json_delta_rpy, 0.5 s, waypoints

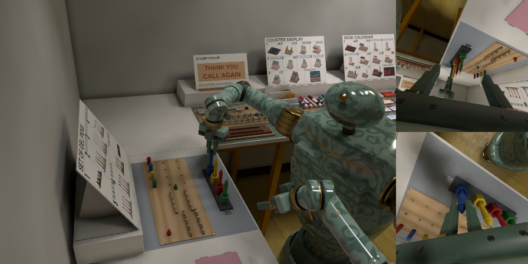R 351 -404 123, -1 1 -100, -51 86 1, 15. L 385 -6 197, -2 -71 -71, 100 -2 0, 80. Base. Camera 990 510 901, -45 -72 -53, -87 50 5

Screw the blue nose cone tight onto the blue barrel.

{"right": {"position": {"x": 0.3, "y": -0.6, "z": -1.5}, "rotation": {"roll": -0.2, "pitch": 0.0, "yaw": -19.3}, "grip": 0.08}, "left": {"position": {"x": 0.1, "y": -0.4, "z": -0.1}}}
